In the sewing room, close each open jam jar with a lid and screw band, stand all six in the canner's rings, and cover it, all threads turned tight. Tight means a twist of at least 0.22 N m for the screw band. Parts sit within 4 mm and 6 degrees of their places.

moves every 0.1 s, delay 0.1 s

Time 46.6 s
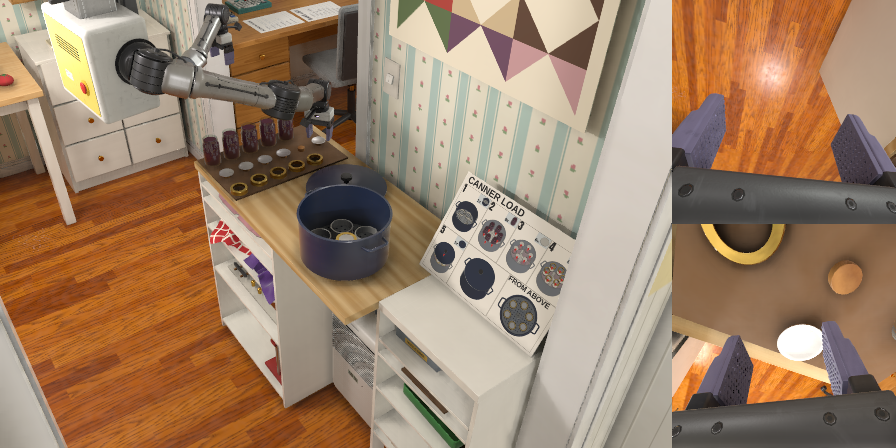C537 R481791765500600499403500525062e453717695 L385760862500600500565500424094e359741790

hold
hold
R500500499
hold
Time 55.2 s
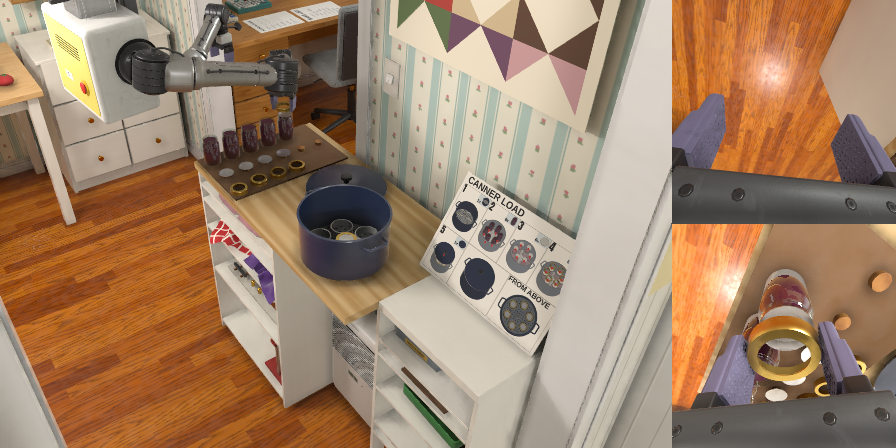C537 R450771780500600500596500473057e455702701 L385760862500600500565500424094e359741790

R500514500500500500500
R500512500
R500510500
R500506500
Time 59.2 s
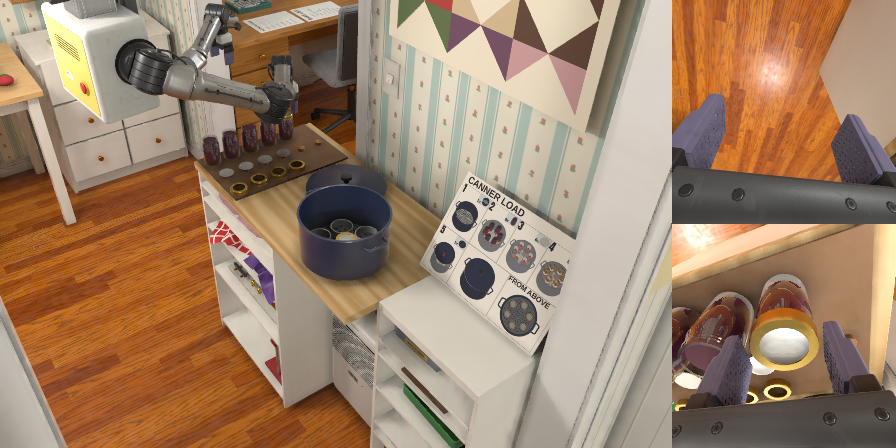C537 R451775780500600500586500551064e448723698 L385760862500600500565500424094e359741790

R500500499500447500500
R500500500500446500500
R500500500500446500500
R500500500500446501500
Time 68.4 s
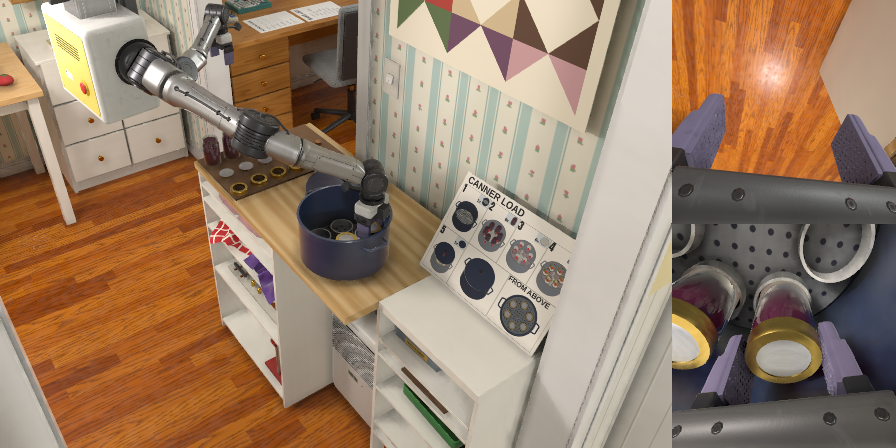C537 R520778609500600500559500580057e445697607 L385760862500600500565500424094e359741790

R500501500
hold
hold
R500501500500500500510
R500501500500500500505
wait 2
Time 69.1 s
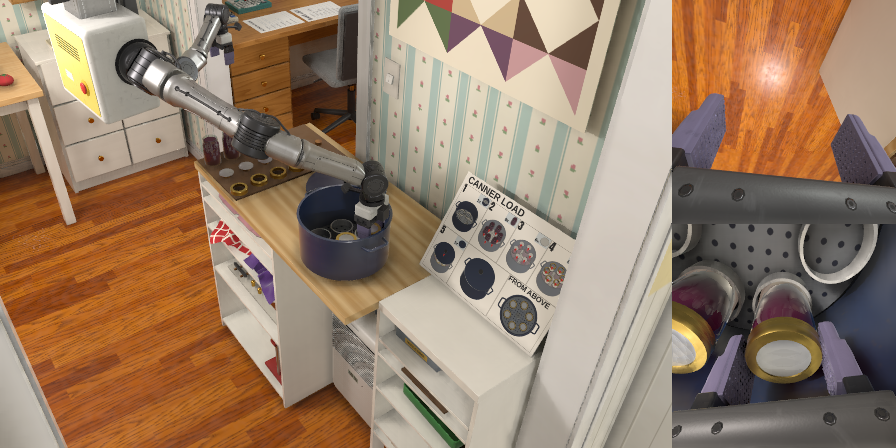C537 R520778609500600500559500580057e445698607 L385760862500600500565500424094e359741790

hold
hold
R500490500
R500474501
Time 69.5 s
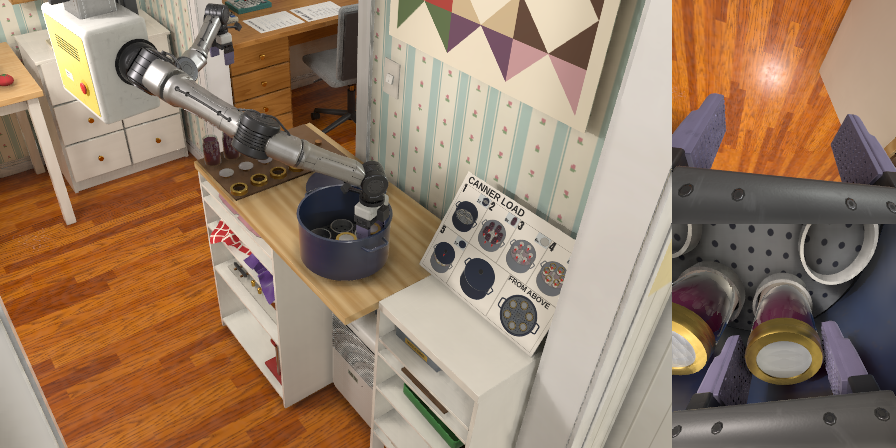C537 R520779609500600500559500580062e445698607 L385760862500600500565500424094e359741790

R496464510500496500500
R487463525500490501500
R478472540500484501500
R474485550500479500500
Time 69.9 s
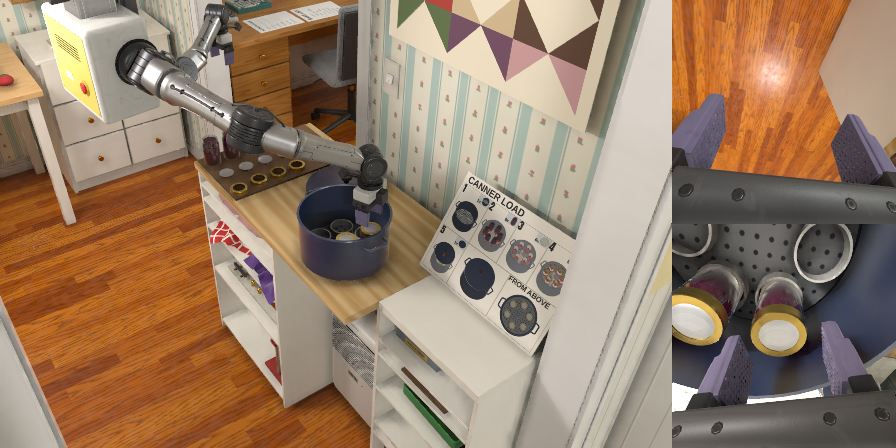C537 R517766614500600500554500584062e442690601 L385761862500600500565500424094e359741790

R471495554501476500500
R471499555501475501500
R471501555500475501500
R471501556500475500500
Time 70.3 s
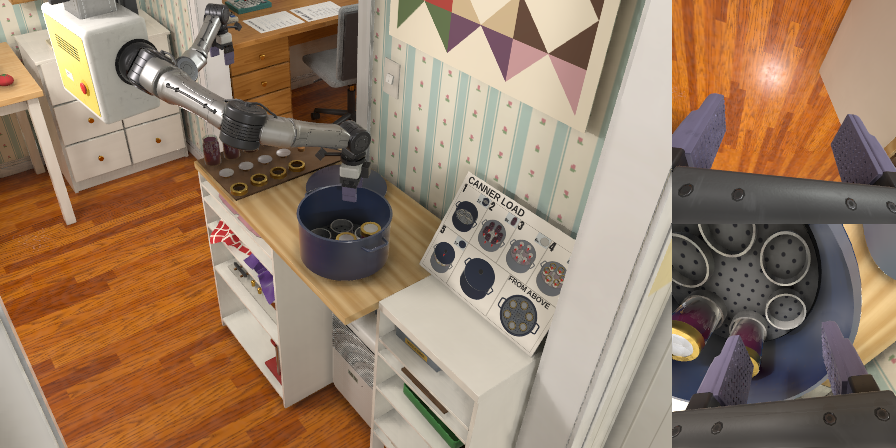C537 R506761636500600500523500597062e439686598 L385760862500600500565500424094e359741790

R471502556501475500500
R471504555501475501500
R472507554500475501503
R472511554500475500500e515516522
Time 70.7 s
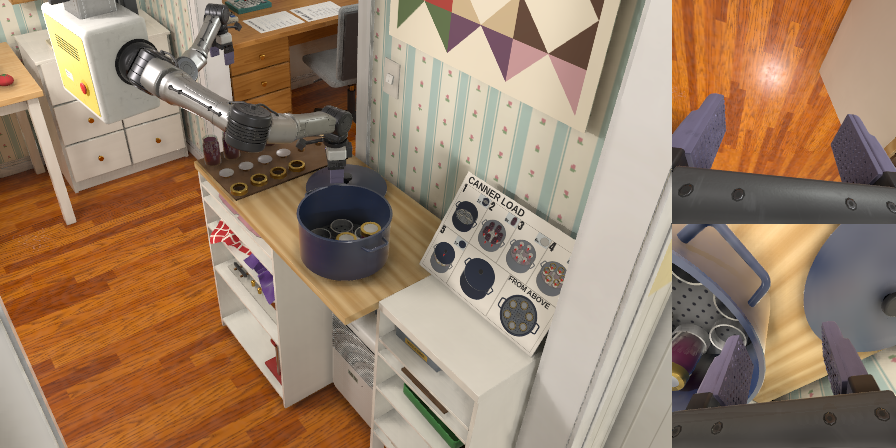C537 R492763663500600500481500598062e444692604 L385760862500600500565500424094e359741790

R472514553500476500500
R472516553500476500500
R472519552500476500500
R472520552501475500500
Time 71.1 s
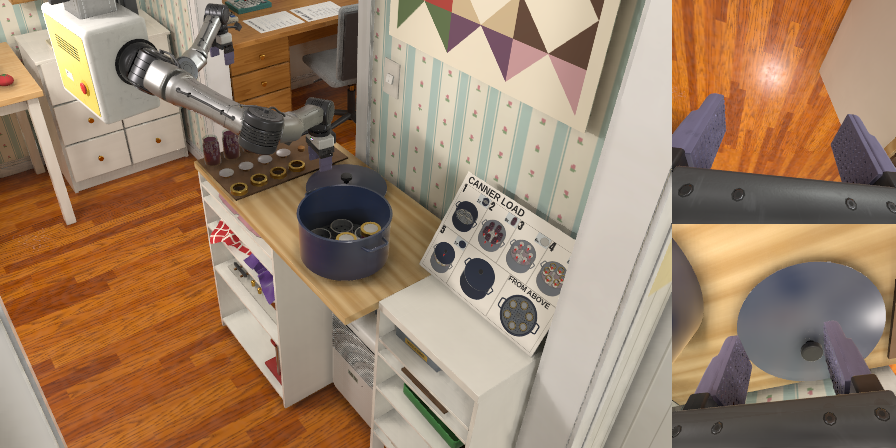C537 R481769686500600500447500585065e451701616 L385760862500600500565500424094e359741790

R473519551501475500500
R473519551500476500500
R473519552500476500500
R472519552500475500500
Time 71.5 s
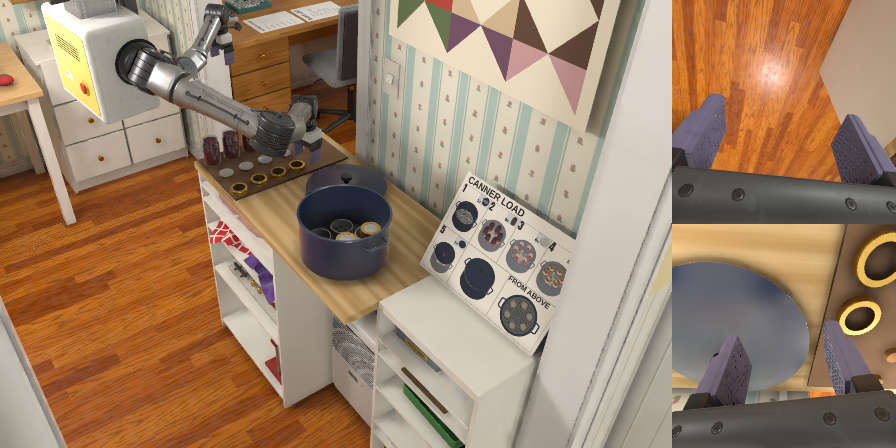C537 R471776706500600500423500564065e454709628 L385760862500600500565500424094e359741790

R473518552500476500500
R473519552500476500500e503518550
R474518550500477500500
R476516546501478500500
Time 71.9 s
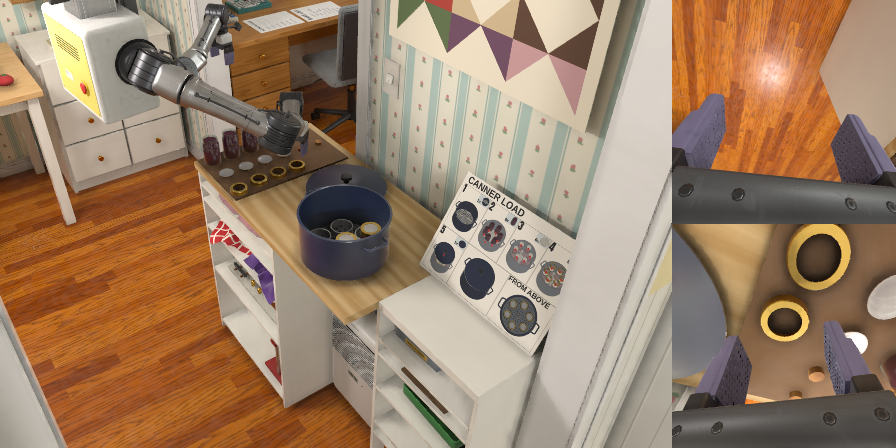C537 R459784728500600500405500532065e457719649 L385760862500600500565500424094e359741790

R479514538501481500500
R484511528500486500500
R491506518500492500500
R497502508
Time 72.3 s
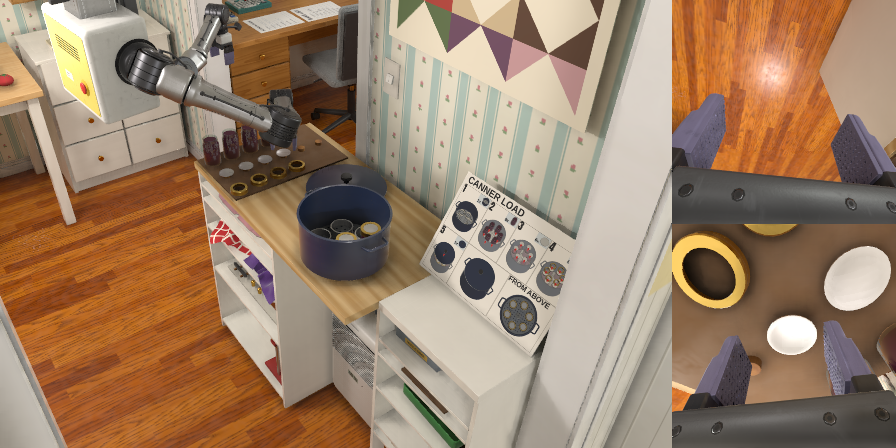C537 R450791745500600500400500504065e455724666 L385760862500600500565500424094e359741790

R500501501
hold
hold
R500508500
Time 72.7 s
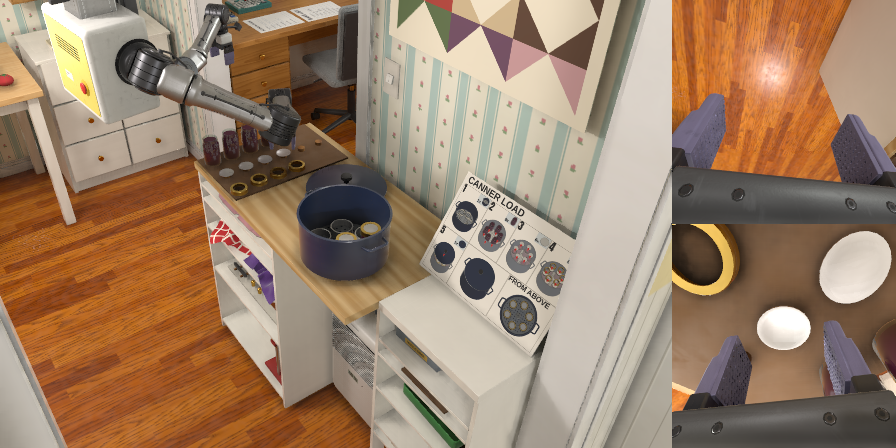C537 R450791747500600500400500502065e455725668 L385760862500600500565500424094e359741790

R500516500
R500517499
R500513500500499500481
R500507500
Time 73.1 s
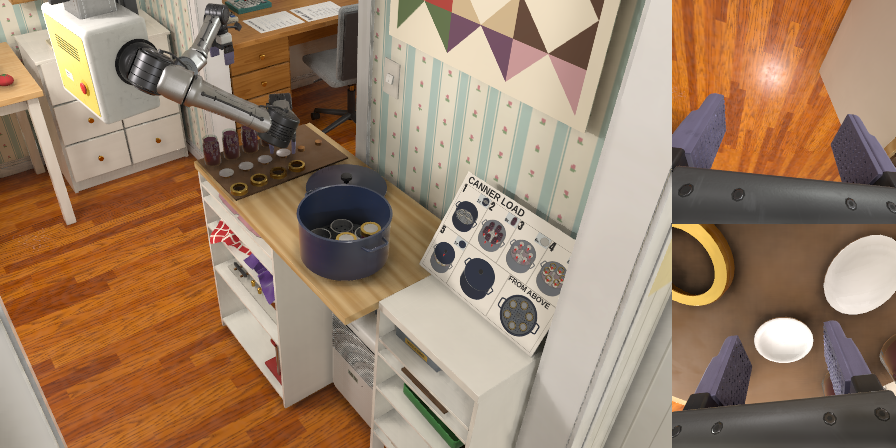C537 R450796747500600500400500502065e454727669 L385760862500600500565500424094e359741790

hold
hold
hold
hold
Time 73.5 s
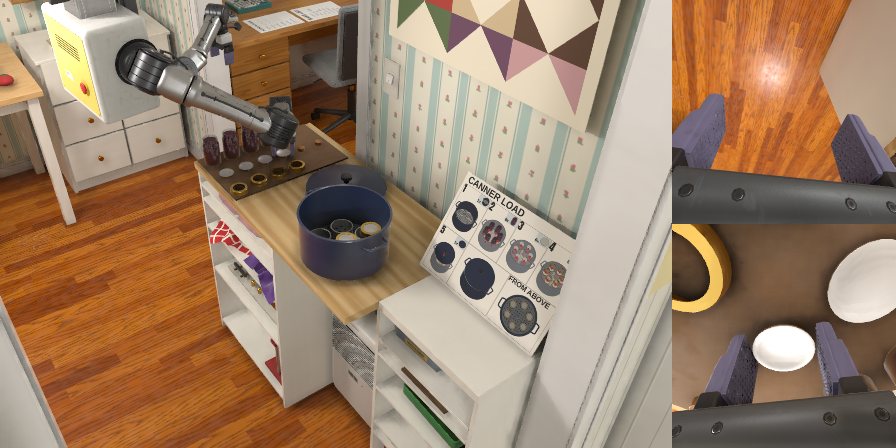C537 R450798747500600500400500501050e453728669 L385760862500600500565500424094e359741790

R500498501
R499486502500499500495
R498471504500495500500
R495458508500486500500
